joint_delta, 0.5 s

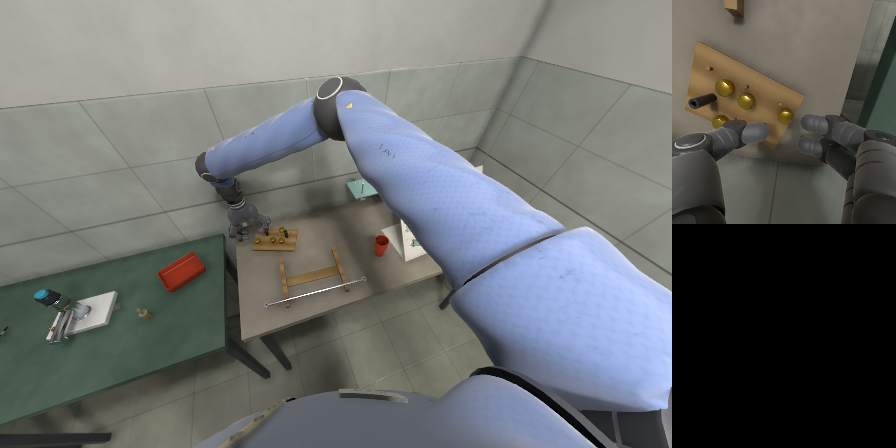R joints 95 -11 -121 70 -64 12 70, 786 247 64, 5 -6 -100, -23 97 -7, 35, tips 0 -30 159, 15 28 160, -15 28 160. Torso joints 794. Base. Camera 137 -11 789, 67 -9 -74, -14 -99 0

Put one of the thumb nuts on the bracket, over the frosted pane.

R484497488491512485499501t500500500i500500500m500500500 T503 B500500500
